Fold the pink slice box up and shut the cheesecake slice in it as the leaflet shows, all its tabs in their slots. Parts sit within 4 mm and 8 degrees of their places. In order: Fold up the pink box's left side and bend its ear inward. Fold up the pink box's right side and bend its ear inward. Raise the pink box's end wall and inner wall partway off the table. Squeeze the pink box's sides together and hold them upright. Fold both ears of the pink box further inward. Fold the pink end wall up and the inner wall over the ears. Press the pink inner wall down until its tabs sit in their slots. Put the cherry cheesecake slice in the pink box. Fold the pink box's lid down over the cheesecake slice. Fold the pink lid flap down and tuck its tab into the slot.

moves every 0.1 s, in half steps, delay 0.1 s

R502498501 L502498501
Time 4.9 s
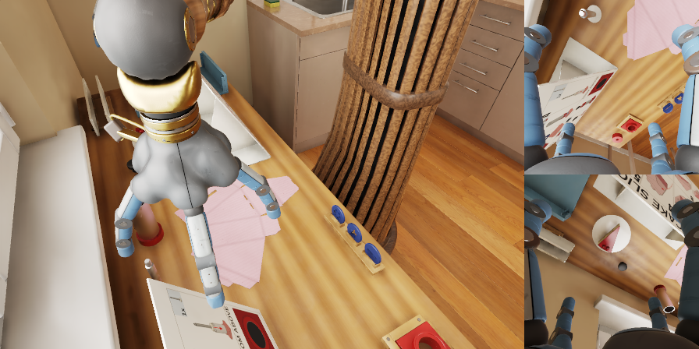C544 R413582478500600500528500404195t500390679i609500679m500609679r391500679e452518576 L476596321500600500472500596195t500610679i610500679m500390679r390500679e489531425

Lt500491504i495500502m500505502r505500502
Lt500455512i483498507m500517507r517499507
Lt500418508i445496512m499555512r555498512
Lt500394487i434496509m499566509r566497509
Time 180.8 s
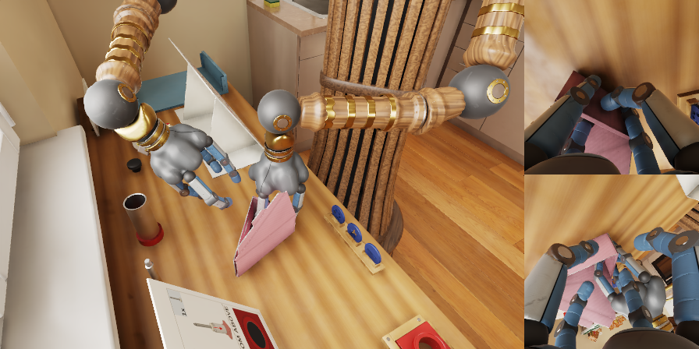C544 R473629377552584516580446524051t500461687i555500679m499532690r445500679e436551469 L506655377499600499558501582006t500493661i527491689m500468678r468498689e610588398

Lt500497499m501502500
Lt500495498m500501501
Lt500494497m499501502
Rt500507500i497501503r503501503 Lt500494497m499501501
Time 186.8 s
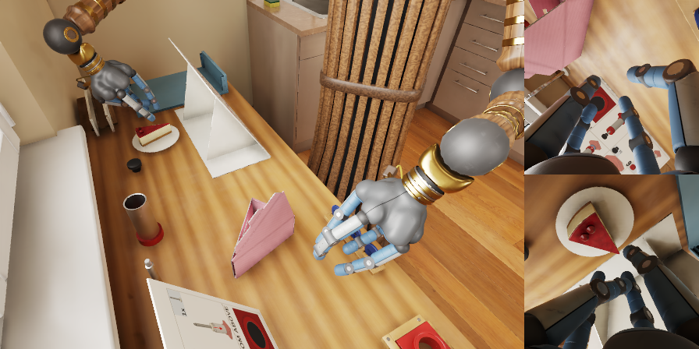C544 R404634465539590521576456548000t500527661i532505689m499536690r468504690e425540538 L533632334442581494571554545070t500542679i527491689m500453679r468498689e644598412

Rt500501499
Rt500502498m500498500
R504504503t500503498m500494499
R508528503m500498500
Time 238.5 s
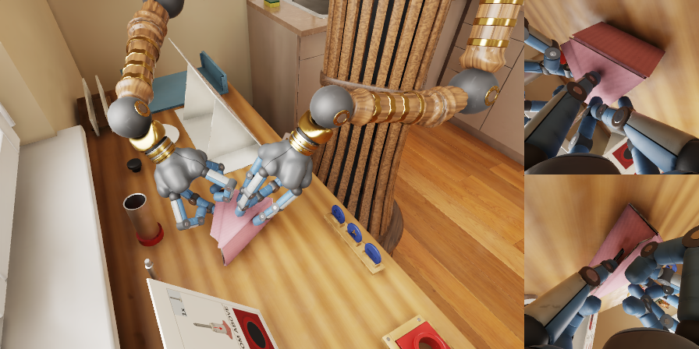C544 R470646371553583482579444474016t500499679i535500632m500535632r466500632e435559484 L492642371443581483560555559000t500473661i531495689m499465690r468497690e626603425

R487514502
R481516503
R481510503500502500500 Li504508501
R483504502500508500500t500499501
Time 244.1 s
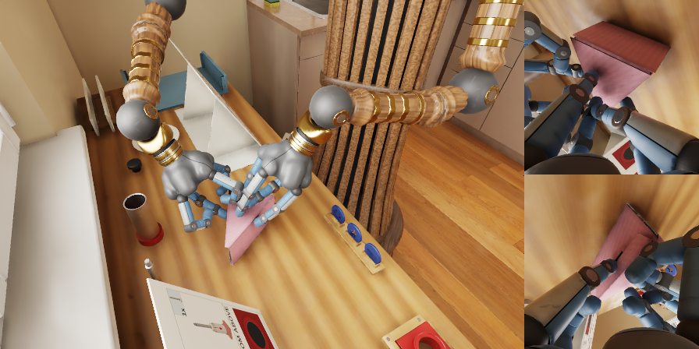C544 R474648371553583483579445474015t500500679i535500632m500535632r466500632e436560484 L492642371443581483560554559000t500473661i534494690m499465690r464498690e626603425

Li492506498r504497499
Li495506499
Li499506500r506496499
Li497507499
R506494499t500508495 L503506501r507496499
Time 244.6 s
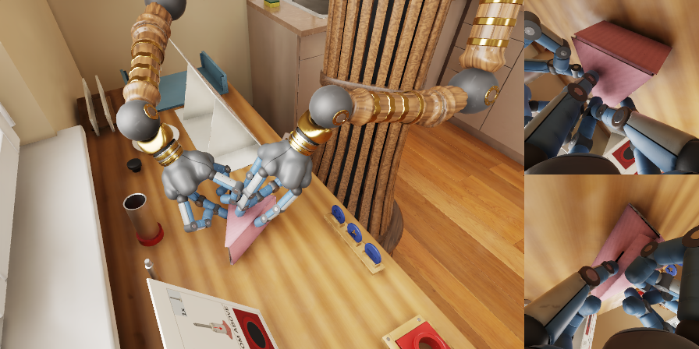C544 R474648371553583483579445474014t500501678i535500632m500535632r466500632e436560484 L492642371444581483560554559000t500473661i534494690m499465690r464498690e626603425

R504494500 L503504501i498507499r508495498
R504496500 L503504501i496507499
R502496499t500507496 L503502501i494508499e501496484
R500496500 L504500500r508495498e501496484
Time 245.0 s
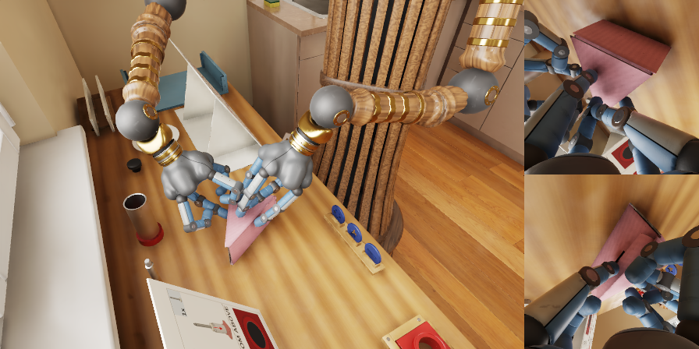C544 R474648371553583483579444474012t500503677i535500632m500535632r466500632e436560484 L492642371444581483560554559000t500473661i536494690m499465690r466497690e626603425

R500494500t500505497 L506500499i492508498r509495498e500496487
R496494500t500502499 L506498499i492508498
R491490500t500501500 L506494499i491507498r507497498
R485482501t500498501e491486496 L508486498r505498499
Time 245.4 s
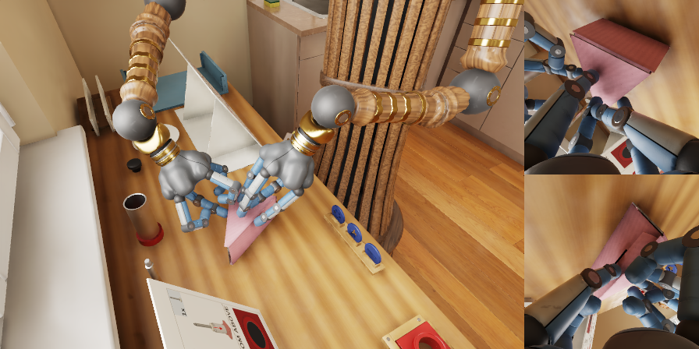C544 R472647371553583483579444474009t500506675i535500632m500535632r466500632e436560484 L493641370444581483560554559000t500473661i533497690m499465690r469494690e627603424

R480470501t500495503e487480497 L512478496i493505498r504499498
R479452502t500494503e484476499 L517460498i499499500r502501499
R480434501e481470503 L522444500i504495501r497503500
R480420501e477462503 L529432503i505494501r494503501
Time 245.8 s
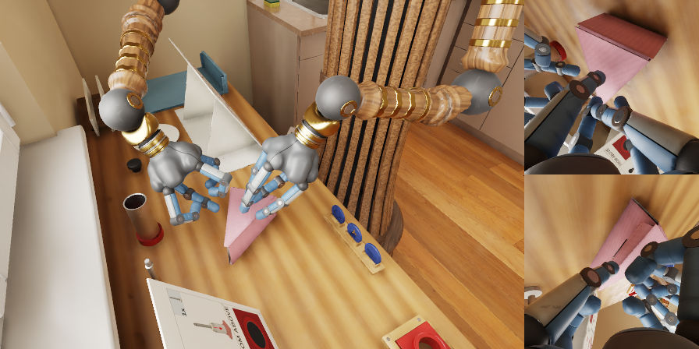C544 R467638371553583482579444474015t500500678i535500632m500535632r466500632e432554485 L496634370444581483561554558000t500473661i528499689m499465690r473495688e628603424

R485412501 L536424504
R487414502 L537424506r497501501
R489424501 L532430506
R496454500e490476494 L520456504
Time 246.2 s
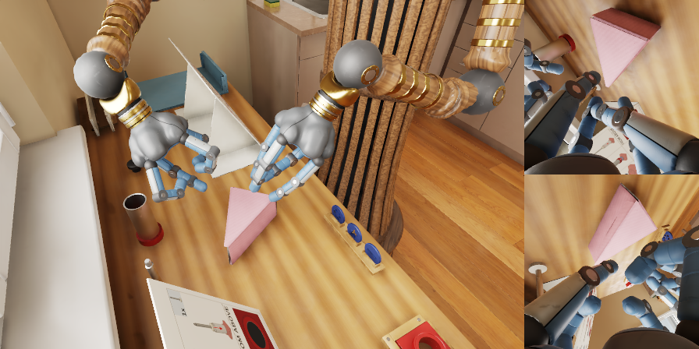C544 R463618371553583482579444474015t500500679i535500632m500535632r466500632e427547487 L504616371444581483560554558000t500473661i532495689m499465690r467497690e629603423

R502484499 Lm500500501
Lm500502500
R503500501
Lm500505499
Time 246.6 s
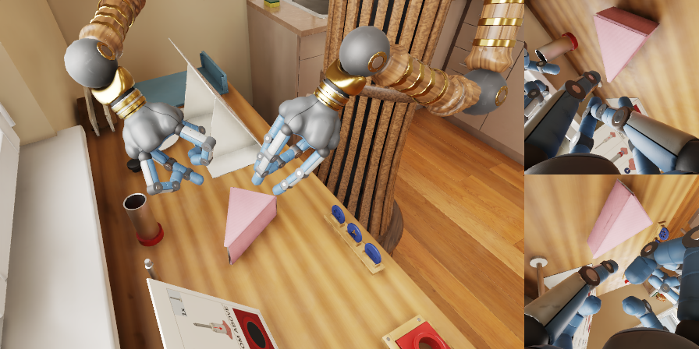C544 R463618370553583483579444474015t500500679i535500632m500535632r466500632e426545487 L504616370444581483561554558000t500473661i532495689m499464690r468497690e629603422

Lm500504499
hold
hold
hold
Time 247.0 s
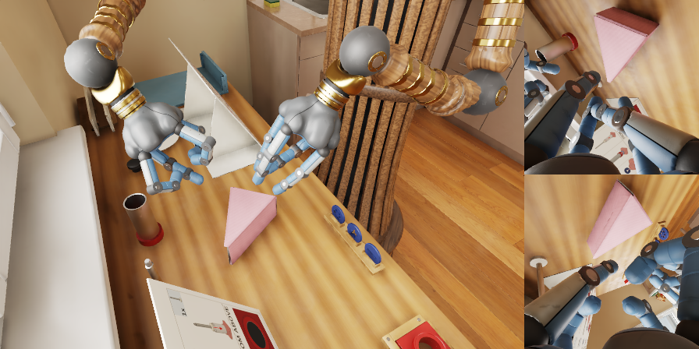C544 R463618371553583483579444474015t500500679i535500632m500535632r466500632e426545487 L504616371444581483561554558000t500473661i532495689m499465690r468497690e629603423

hold
hold
hold
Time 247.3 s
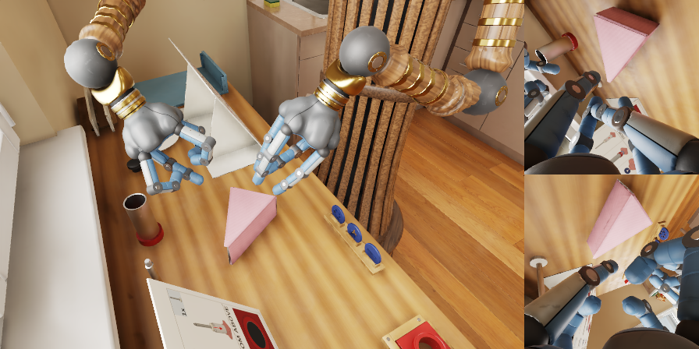C544 R463618371553583483579444474015t500500679i535500632m500535632r466500632e426545487 L504616371444581483561554558000t500473661i532495689m499465690r468497690e629603422

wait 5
Lt500500499
Lm500502499
hold
Lt500498499
Lt500498499m500499500
hold
Lm500503500
Lt500499499
hold
Lm500503500
Lt500499499
Lm500504499
Lt500499499m500504499
hold
Lm500504499
hold
Lm500503499
done
